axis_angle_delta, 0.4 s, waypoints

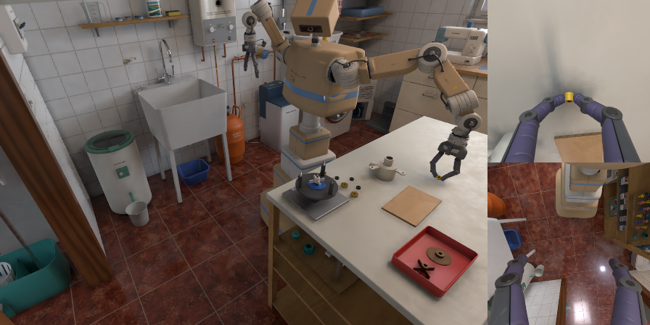R 336 -83 335, 0 0 -100, 0 100 0, 126, tips 0 -74 146, 0 74 147. L -144 689 26, 14 2 -99, -15 99 0, 10, tips 0 14 146, 0 -12 146. Base. Camera 898 1208 702, -30 -78 -55, -92 39 -5

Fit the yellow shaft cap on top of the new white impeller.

right position: 0.1 0.0 0.0; rotation: 0.08 1.00 0.04 0.1
left position: 0.2 0.1 0.0; rotation: -0.15 0.99 -0.01 15.9; gripper: 0.0; thumb: 0.0 -0.8 -0.3; index: 0.0 1.0 -0.4
base: 0.0 0.0 0.0
